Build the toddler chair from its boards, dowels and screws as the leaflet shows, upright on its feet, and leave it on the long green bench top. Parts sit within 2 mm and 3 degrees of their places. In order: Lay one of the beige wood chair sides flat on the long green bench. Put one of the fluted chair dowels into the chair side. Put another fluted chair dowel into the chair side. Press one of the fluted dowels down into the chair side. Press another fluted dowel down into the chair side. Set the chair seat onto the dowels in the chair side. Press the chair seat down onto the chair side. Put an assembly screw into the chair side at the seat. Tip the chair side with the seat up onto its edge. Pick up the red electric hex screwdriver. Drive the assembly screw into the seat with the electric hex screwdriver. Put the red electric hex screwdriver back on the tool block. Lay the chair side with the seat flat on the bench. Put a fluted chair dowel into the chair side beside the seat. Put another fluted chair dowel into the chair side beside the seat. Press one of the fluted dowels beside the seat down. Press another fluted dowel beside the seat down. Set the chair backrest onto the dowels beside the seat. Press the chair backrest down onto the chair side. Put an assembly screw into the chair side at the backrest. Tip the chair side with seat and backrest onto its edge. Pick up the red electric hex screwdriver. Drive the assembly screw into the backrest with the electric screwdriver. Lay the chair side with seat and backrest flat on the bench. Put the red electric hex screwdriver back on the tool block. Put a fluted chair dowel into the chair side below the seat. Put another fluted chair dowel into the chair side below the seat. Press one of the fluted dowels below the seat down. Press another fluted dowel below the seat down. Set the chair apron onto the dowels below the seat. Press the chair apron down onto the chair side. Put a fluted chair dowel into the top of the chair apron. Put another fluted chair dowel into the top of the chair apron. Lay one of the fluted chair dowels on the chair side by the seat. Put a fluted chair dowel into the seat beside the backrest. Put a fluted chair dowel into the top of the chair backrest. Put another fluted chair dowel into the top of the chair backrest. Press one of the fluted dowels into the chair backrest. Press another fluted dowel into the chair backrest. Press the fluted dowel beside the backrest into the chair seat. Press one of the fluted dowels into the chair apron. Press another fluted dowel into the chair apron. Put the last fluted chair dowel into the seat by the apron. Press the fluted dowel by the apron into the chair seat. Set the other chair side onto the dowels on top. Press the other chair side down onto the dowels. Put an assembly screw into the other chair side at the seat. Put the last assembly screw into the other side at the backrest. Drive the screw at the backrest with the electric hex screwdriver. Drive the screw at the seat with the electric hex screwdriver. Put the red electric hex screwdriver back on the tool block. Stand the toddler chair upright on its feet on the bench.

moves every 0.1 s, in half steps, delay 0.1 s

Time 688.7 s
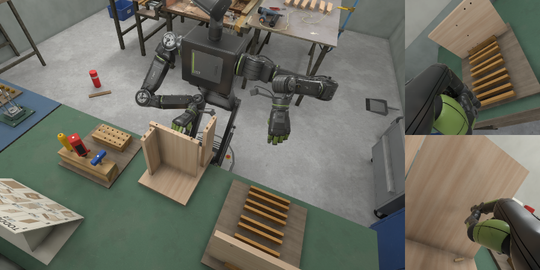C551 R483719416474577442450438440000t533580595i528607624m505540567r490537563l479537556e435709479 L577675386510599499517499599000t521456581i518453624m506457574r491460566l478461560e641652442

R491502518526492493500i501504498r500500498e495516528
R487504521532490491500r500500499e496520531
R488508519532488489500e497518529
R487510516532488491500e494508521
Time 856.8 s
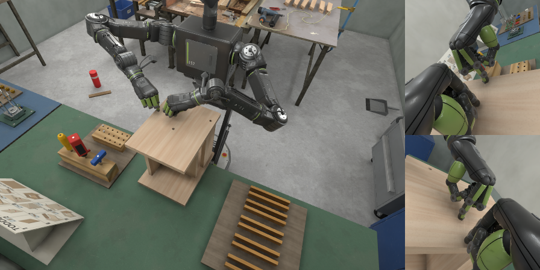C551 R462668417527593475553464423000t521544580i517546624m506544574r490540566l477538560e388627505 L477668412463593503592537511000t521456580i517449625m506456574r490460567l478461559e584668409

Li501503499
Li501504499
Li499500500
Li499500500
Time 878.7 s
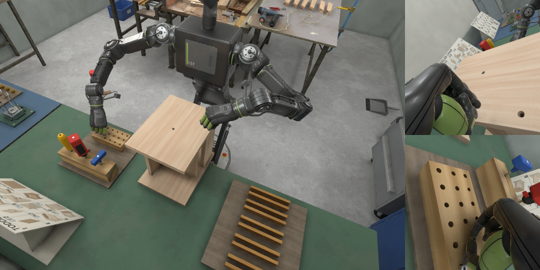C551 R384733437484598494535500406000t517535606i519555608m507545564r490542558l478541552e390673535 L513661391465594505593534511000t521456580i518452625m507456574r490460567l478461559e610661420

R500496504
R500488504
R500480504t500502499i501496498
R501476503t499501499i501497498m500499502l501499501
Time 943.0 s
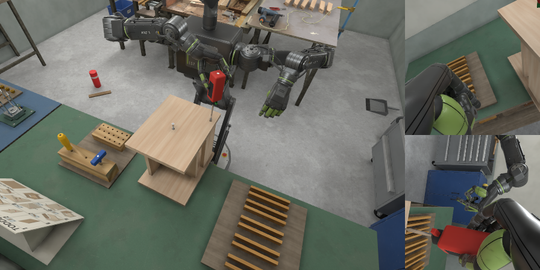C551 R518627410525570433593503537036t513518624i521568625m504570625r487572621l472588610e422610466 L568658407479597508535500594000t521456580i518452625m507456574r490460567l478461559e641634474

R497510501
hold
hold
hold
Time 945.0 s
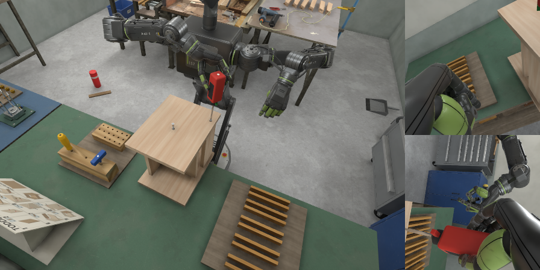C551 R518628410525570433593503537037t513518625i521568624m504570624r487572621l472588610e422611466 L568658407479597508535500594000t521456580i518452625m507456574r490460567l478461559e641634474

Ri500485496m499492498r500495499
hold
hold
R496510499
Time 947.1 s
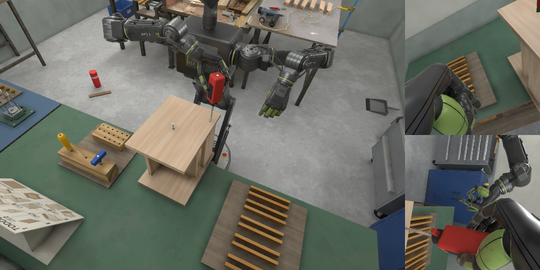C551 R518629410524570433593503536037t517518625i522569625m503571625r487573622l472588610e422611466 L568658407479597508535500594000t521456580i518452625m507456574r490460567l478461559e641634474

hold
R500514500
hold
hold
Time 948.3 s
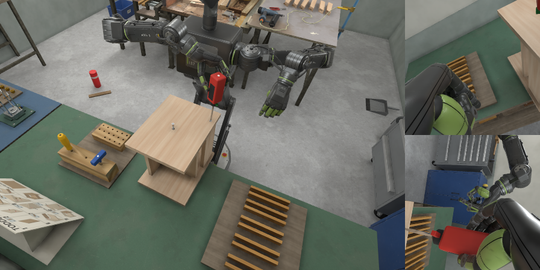C551 R518630410525569433593503538038t515517625i521568624m503572624r487574622l472588610e421612466 L568658407479597508535500594000t521456580i518452625m507456574r490460567l478461559e641634474

hold
R498514499t515543484i498487497m500491499r500494499
Rt492518493i499493498m501490498r501496499
R501502496t489502501i500492498m501492499r501498500l500501500
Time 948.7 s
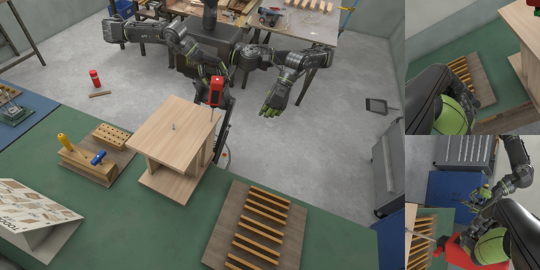C551 R517632410524570433593502536000t530552614i520556621m503564623r487569621l472588610e421612466 L567658407479597508535500594000t521456580i518452625m507456574r490460567l478461559e641634474

Rt490499503m501493499
Rt491501502i501491498m500495500
Rt491504499i500490497m500495499r500498500
Rt491506498i500489496m500495499
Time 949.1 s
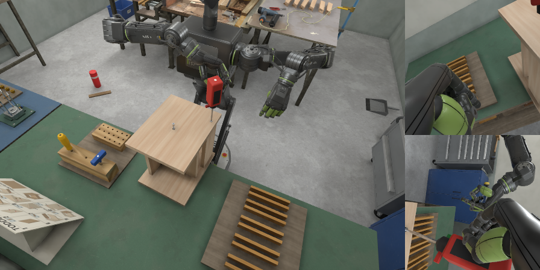C551 R518632410523571433594502535000t528552616i520554623m504556622r488567621l472588610e421612466 L568658406479597508535500594000t521456580i518452625m507456574r490460567l478461559e641634474

Rt491507497i500488496m500495499r500498500
R499498502t490500501i500493498m500497500
Rt489493504i500497500m500499501r500500501l500501500
Rt489486505i501501501m500501501r500501501l500502499
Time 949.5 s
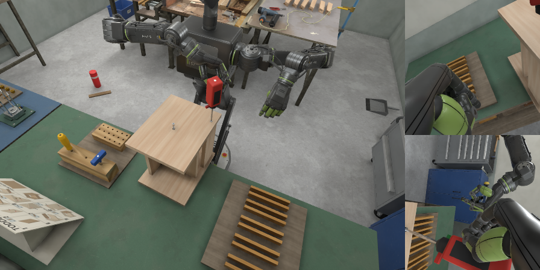C551 R518632410523571433594502535000t528552616i520554624m504554623r488565621l472588610e421612466 L568658407479597508535500594000t521456580i518452625m507456574r490460567l478461559e641634474

Rt489484505i501503501m500502501
Ri501502501
Rt497502500i500496499m500498500r500499500
R500498504t500517493i499488496m501494498r500497499l500502499
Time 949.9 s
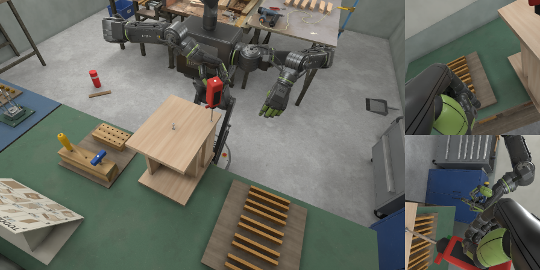C551 R518632410523571433594502535003t519539621i520556625m504556624r488565621l473587610e421612466 L568658407479597508535500594000t521456580i518452625m507456574r490460567l478461559e641634474

R501498507t501527487i499484492m501492496r500496499
R500496511t500515493i500490495m500495497
R498494516t500504499i501494497m499500500r499500500l499504499
R493492519t500505499i502491497m500500501r499500500
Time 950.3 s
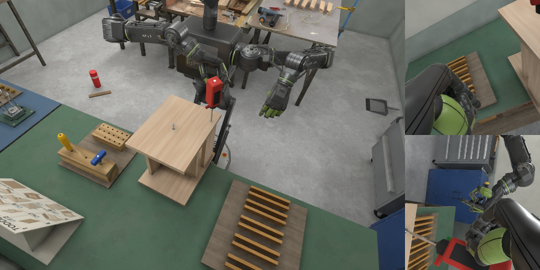C551 R518632411523571433594502535000t517547619i519555625m504551622r488562621l473585610e421611467 L568658406479597508535500594000t521456580i518452625m507456574r490460567l478461559e641634474

R490492520t498487505i501501501m500504503r500501501
R489494522t498492505i501497501m500499503r500497501l500498500
R492494520t498483503i500511500m500514501r500505501l500481501
Rt500477501i500522500m500523500r500512500l500494500
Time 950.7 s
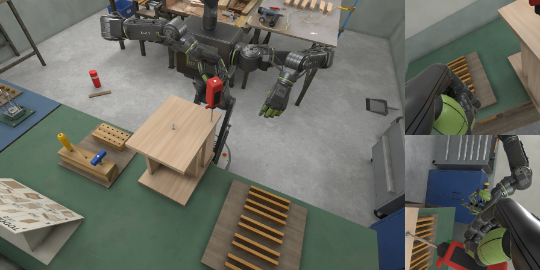C551 R517631414523571433594502535000t516541622i521555625m504553625r488563621l472589609e419611469 L568658406479597508535500594000t521456580i518452625m507456574r490460567l478461559e641634474

Rt500468500i500534500m500535500r500527500l501508499
Rt500467500i500534500m500534500r500526501l500520496
Rr500520500l501514496
Rm500510499r500512499l500509496
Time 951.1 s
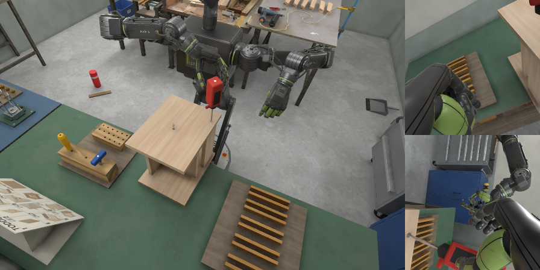C551 R516630415523571433594502535068t515506625i521589626m504589626r487587623l472590609e418610469 L568658406479597508535500594000t521456580i518452625m507456574r490460567l478461559e641634474

Rr500507499
hold
R497496503
R491494501503496499500
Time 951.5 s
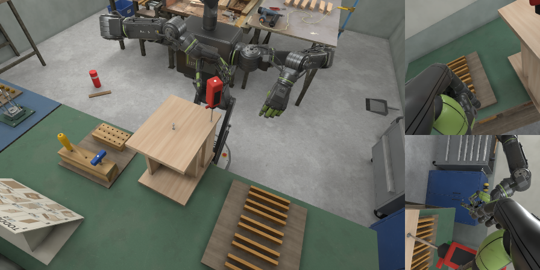C551 R516630415523571433594502535089t515495624i521599626m504599625r487599622l473597606e418610469 L568658406479597508535500594000t521456580i518452625m507456574r490460567l478461559e641634474

R487492499505494498500
R486492498505492498500
R486490498505492498500
R486492498505494498500
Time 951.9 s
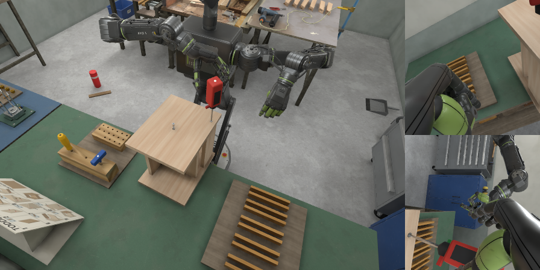C551 R515630415526572436593500538089t515495624i521599626m504599625r487599622l473597606e418613468 L568658406479597508535500594000t521456580i518452625m507456574r490460567l478461559e641634474

R486492498505494498500
R486490498507494499500
R486492498507494499500
R487492499505494498500
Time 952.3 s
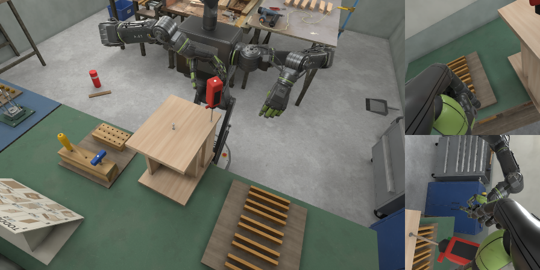C551 R512628414531575441590497543089t515495624i521599626m504599625r487599622l473597606e417616467 L568658406479597508535500594000t521456580i518452625m507456574r490460567l478461559e641634474

R487492499505494498500
R486490498505494498500
R487492499505494498500
R493494501
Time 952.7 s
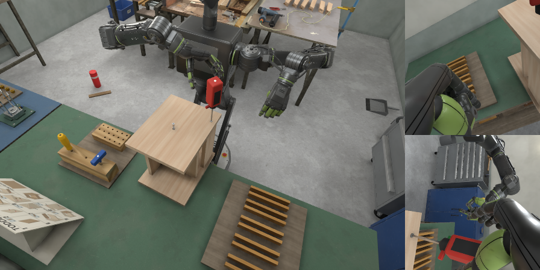C551 R509626413535576446588493547089t515495624i521599626m504599625r487599622l473597606e417619466 L568658406479597508535500594000t521456580i518452625m507456574r490460567l478461559e641634474

hold
R499498504500500500500
hold
R500500500t500505500i500496500m500495500r500495500l500497501
R508502490e511494494
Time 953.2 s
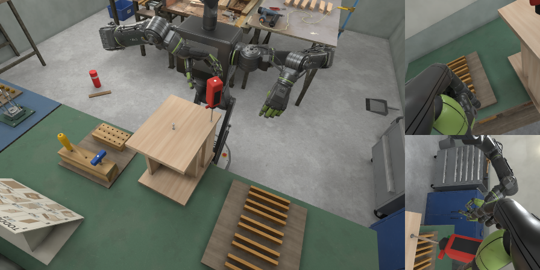C551 R508626413537577448587492549089t515495624i521599626m504599625r487599622l473597606e418619465 L568658406479597508535500594000t521456580i518452625m507456574r490460567l478461559e641634474

R516504481t500505500i500496500m500495500r500495500
R520504476498500499500t500501500i500500499m500499500
R519504475t500507500i500497500m500498500l499503499
R517504479t500501500i500499500m500499500r500499500
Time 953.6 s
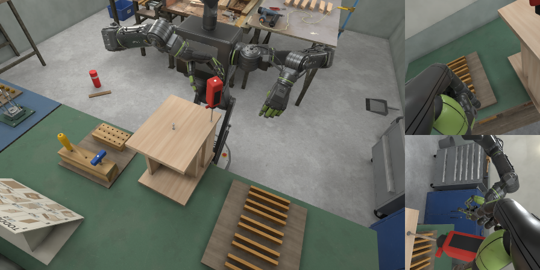C551 R511627409537577448587492549078t515500624i521594625m504593625r487593622l474591609e421619463 L568658406479597508535500594000t521456580i518452625m507456574r490460567l478461559e641634474

R514502482i500498500
R510502487t500498500
R506500490
hold
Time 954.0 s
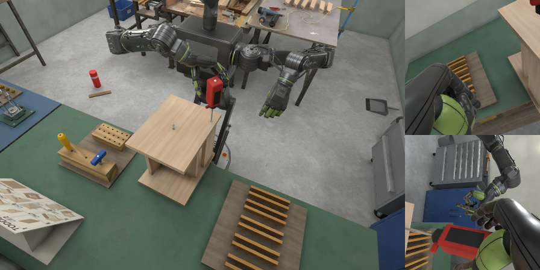C551 R515628404537577447587492549075t515502625i521592625m504592625r487593622l473593608e426620460 L568658406479597508535500594000t521456580i518452625m507456574r490460567l478461559e641634474

hold
Rt500502500i500497500m500498500r500498500l500497501
R499498504t500504500i500494500m500495500r500495500l500495501
Rt500504500i500494500m500495500l500495501
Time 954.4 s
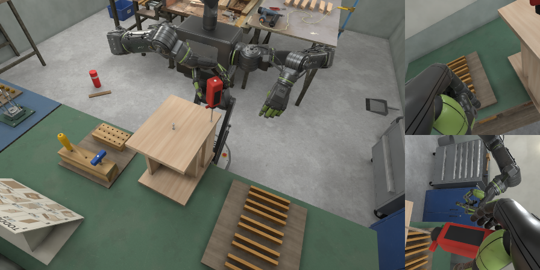C551 R515628403537576447587492549074t515502625i521591625m504592625r487592622l473592608e426620460 L568658406479597508535500594000t521456580i518452625m507456574r490460567l478461559e641634474

Rt500504500i500494500m500495500r500495500l499498500
Rt500504500i500494500m500495500r500495500l499501499
Rt500504500i500495500m500495500r500495500l499502499
Rt500504500i500495500m500495500r500495500l499503498
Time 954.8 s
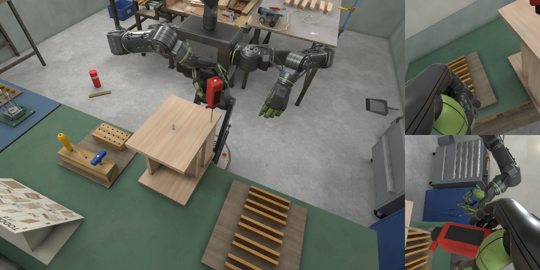C551 R515628403537576447587492549062t515507625i521583625m504585625r488586622l473583611e426620460 L568658406479597508535500594000t521456580i518452625m507456574r490460567l478461559e641634474

Rt500504500i500495500m500495500r500495500l499503498
Rt500504500i500495500m500495500r500495500l499507498
Rt500504500i500495500m500495500r500495500l499508498
Rt500505500i500495500m500495500r500495500
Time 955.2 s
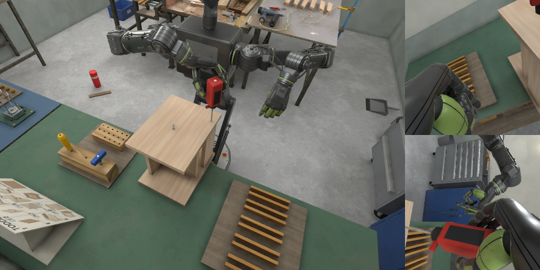C551 R515628403537576447587492549051t515512625i521576625m504579625r488579622l473583611e426620459 L568658406479597508535500594000t521456580i518452625m507456574r490460567l478461559e641634474

Rt500504500i500501500m500495500r500495500
Rt500505500m500495500r500495500
Rt500505500m500499500r500495500
Rt500504500m500501500r500500499
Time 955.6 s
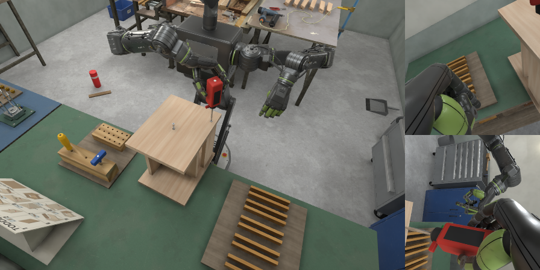C551 R515628403537576447587492549042t515517625i521575625m504574625r488573622l472590609e426620459 L568658406479597508535500594000t521456580i518452625m507456574r490460567l478461559e641634474

Rt500500499m500499500r500499500
R499498504t500506499i500496500m500496499
Rt501512498i500492499m500494499
Rt501517497i500491499r500497499
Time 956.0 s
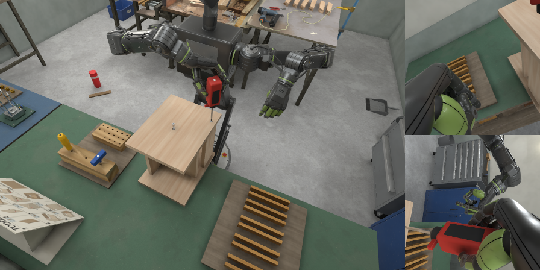C551 R515628403537576447587492549040t515520624i521576625m504574626r487572622l472590609e426620459 L568658406479597508535500594000t521456580i518452625m507456574r490460567l478461559e641634474

Rr500497499
Ri500491498m500493498
hold
hold
hold
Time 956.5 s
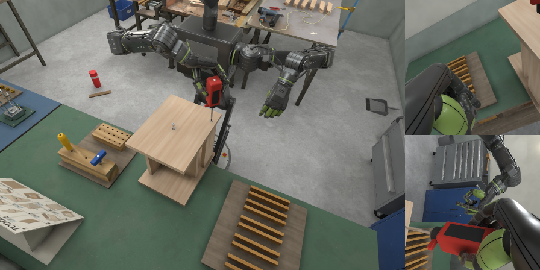C551 R515628403537576447587492549037t515521624i521574625m504573625r487572622l472590609e426620460 L568658406479597508535500594000t521456580i518452625m507456574r490460567l478461559e641634474

hold
hold
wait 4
R499498508496500500500t501520495i499489498l500499500
R503498514493500501500t502532490i499483497m501490497r500496499
